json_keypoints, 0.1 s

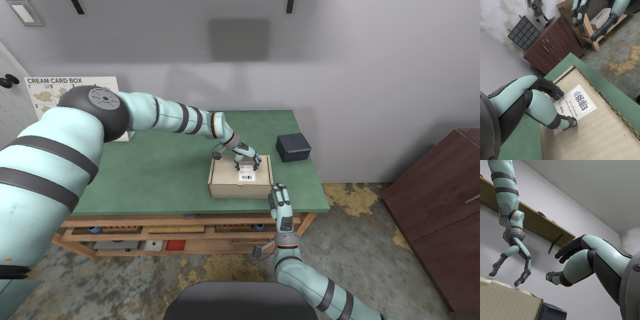R 394 -94 971, 96 22 -18, 22 -20 96, 30, tips 13 18 105, 18 61 105, 4 61 105. L 520 -18 931, -7 0 -100, -8 100 0, 48, tips 12 -9 105, 18 -69 106, 3 -71 106. Base. Head 1 44. Camera 111 0 1427, 67 1 -74, 1 -100 0
{"right": {"points": [279.0, -120.2, 992.0, 388.7, -89.0, 947.1, 399.6, -98.8, 994.9], "thumb": [12.9, 18.3, 104.6], "index": [17.8, 60.9, 105.4], "middle": [3.6, 60.8, 105.2]}, "left": {"points": [528.9, -17.7, 1051.1, 517.5, 15.8, 931.5, 523.2, -52.1, 931.3], "thumb": [12.4, -9.0, 104.6], "index": [17.8, -68.8, 105.5], "middle": [3.0, -70.7, 106.2]}, "base": [0.0, 0.0, 0.000], "head": [0.012, 0.765]}

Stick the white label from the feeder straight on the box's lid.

{"right": {"points": [278.6, -120.3, 992.1, 385.2, -86.2, 933.2, 402.5, -101.8, 1009.0], "thumb": [12.8, 2.5, 104.5], "index": [17.8, 76.5, 105.3], "middle": [3.6, 75.2, 105.2]}, "left": {"points": [525.8, -4.4, 1078.2, 514.2, 34.6, 957.8, 523.4, -48.6, 959.1], "thumb": [12.4, -1.9, 104.4], "index": [17.8, -76.7, 105.4], "middle": [2.7, -79.0, 105.3]}}
